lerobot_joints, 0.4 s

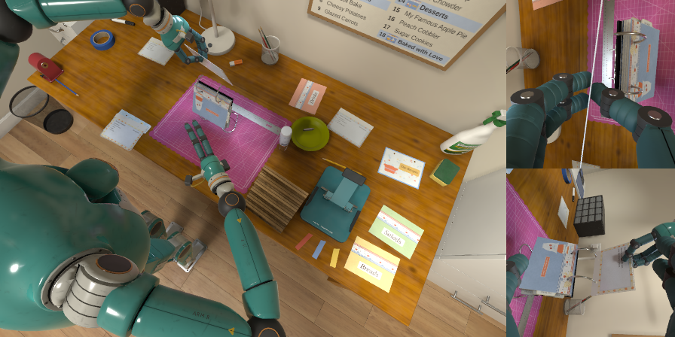R joints 26 82 -38 130 -10 10 86, 396 -125 284, 44 88 -14, 17 8 98, 120, tips 0 -69 145, 12 68 146, -12 68 147. L joints 110 41 -88 69 104 -61 46, 628 27 334, 35 -29 -89, -93 2 -38, 0, tips 0 7 145, 12 -5 146, -12 -7 146. Torso joints 485. Base. Camera 218 -458 948, 28 20 -94, 55 -83 -1
{"right_j1.pos": 26.4, "right_j2.pos": 81.6, "right_j3.pos": -37.8, "right_j4.pos": 130.5, "right_j5.pos": -9.6, "right_j6.pos": 9.7, "right_j7.pos": 85.9, "right_grip.pos": 95, "right_thumb_x.pos": 0.0, "right_thumb_y.pos": -69.0, "right_thumb_z.pos": 145.4, "right_index_x.pos": 11.5, "right_index_y.pos": 68.2, "right_index_z.pos": 146.4, "right_middle_x.pos": -11.5, "right_middle_y.pos": 68.3, "right_middle_z.pos": 146.5, "left_j1.pos": 109.9, "left_j2.pos": 40.8, "left_j3.pos": -88.2, "left_j4.pos": 68.9, "left_j5.pos": 104.2, "left_j6.pos": -61.1, "left_j7.pos": 46.1, "left_grip.pos": 0, "left_thumb_x.pos": 0.0, "left_thumb_y.pos": 6.5, "left_thumb_z.pos": 145.2, "left_index_x.pos": 11.5, "left_index_y.pos": -5.5, "left_index_z.pos": 146.1, "left_middle_x.pos": -11.5, "left_middle_y.pos": -7.0, "left_middle_z.pos": 145.9, "t1.pos": 484.6, "forward.pos": 0.0, "left.pos": 0.0, "turn_left.pos": 0.0}

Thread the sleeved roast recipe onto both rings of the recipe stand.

{"right_j1.pos": 26.4, "right_j2.pos": 81.6, "right_j3.pos": -37.7, "right_j4.pos": 130.6, "right_j5.pos": -9.6, "right_j6.pos": 9.7, "right_j7.pos": 85.9, "right_grip.pos": 95, "right_thumb_x.pos": 0.0, "right_thumb_y.pos": -69.0, "right_thumb_z.pos": 145.4, "right_index_x.pos": 11.5, "right_index_y.pos": 67.8, "right_index_z.pos": 146.2, "right_middle_x.pos": -11.5, "right_middle_y.pos": 67.8, "right_middle_z.pos": 147.1, "left_j1.pos": 100.9, "left_j2.pos": 39.2, "left_j3.pos": -70.9, "left_j4.pos": 68.9, "left_j5.pos": 90.7, "left_j6.pos": -70.7, "left_j7.pos": 47.6, "left_grip.pos": 0, "left_thumb_x.pos": 0.0, "left_thumb_y.pos": -6.7, "left_thumb_z.pos": 139.0, "left_index_x.pos": 11.5, "left_index_y.pos": 8.4, "left_index_z.pos": 139.1, "left_middle_x.pos": -11.5, "left_middle_y.pos": 3.9, "left_middle_z.pos": 140.9, "t1.pos": 484.3, "forward.pos": 0.0, "left.pos": 0.0, "turn_left.pos": 0.0}
